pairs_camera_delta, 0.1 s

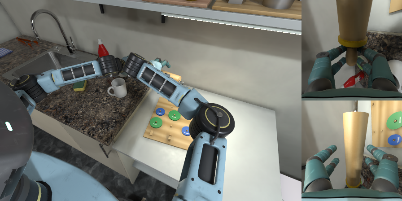R 54 -126 702, 49 -2 87, -31 93 20, 69, tips 19 -42 131, 19 43 131, -19 42 131, -19 -41 131. L -75 -181 783, 42 -19 89, -24 92 31, 17, tips 18 17 131, 19 -16 130, -19 -20 131, -19 19 131. Base. Camera 705, -3 -68 -74

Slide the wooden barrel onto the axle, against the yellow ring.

R: position x=+0 y=+7 z=-28 rotation rx=-1.1 ry=-0.4 rz=-1.0 grip=+7 thumb thumb_x=+0 thumb_y=-3 thumb_z=+1 index index_x=+0 index_y=+3 index_z=+0 middle middle_x=+0 middle_y=+4 middle_z=+0 ring ring_x=+0 ring_y=-4 ring_z=+0 | L: position x=+0 y=-1 z=-2 rotation rx=-0.2 ry=+0.4 rz=-0.3 grip=-15 thumb thumb_x=+0 thumb_y=-29 thumb_z=-15 index index_x=+1 index_y=+43 index_z=-32 middle middle_x=+0 middle_y=+47 middle_z=-36 ring ring_x=+1 ring_y=-45 ring_z=-32
